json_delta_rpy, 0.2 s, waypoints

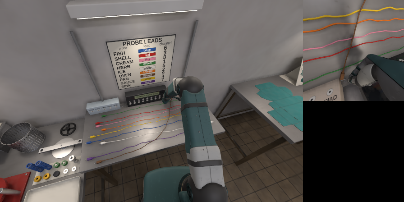R 745 10 894, 78 -41 -48, -16 60 -78, 0, tips 15 43 124, 17 52 125, 6 44 72. Base. Head 0 48. Camera 19 172 1661, 67 -1 -74, -1 -100 0

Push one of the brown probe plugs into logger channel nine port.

{"arm": {"rotation": {"roll": -0.2, "pitch": 0.0, "yaw": -0.1}, "thumb": {"thumb_x": 0.8, "thumb_y": 3.0, "thumb_z": -1.0}, "index": {"index_x": 1.0, "index_y": -2.9, "index_z": -0.9}, "middle": {"middle_x": 0.2, "middle_y": 0.0, "middle_z": -3.5}}, "head": {"pan": 0.0, "tilt": -0.1}}
